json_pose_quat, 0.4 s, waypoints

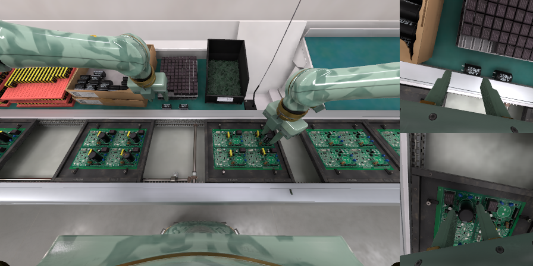R 461 -248 89, -1 -1 -100, -91 -41 2, 34. L 604 161 135, 34 -2 -94, 0 -100 2, 50. Base. Head 0 57. Camera 212 0 496, 54 0 -84, 0 -100 0
{"right": {"position": [0.461, -0.248, 0.089], "rotation": [0.007, 0.838, -0.545, -0.004], "gripper": 0.034}, "left": {"position": [0.604, 0.161, 0.135], "rotation": [0.009, 0.985, 0.000, 0.171], "gripper": 0.050}, "base": [0.000, 0.000, 0.000], "head": [0.002, 0.999]}

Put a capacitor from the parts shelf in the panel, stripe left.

{"right": {"position": [0.455, -0.243, 0.126], "rotation": [-0.028, 0.898, -0.437, -0.026], "gripper": 0.038}, "left": {"position": [0.613, 0.145, 0.095], "rotation": [0.008, 0.985, 0.004, 0.175], "gripper": 0.053}}
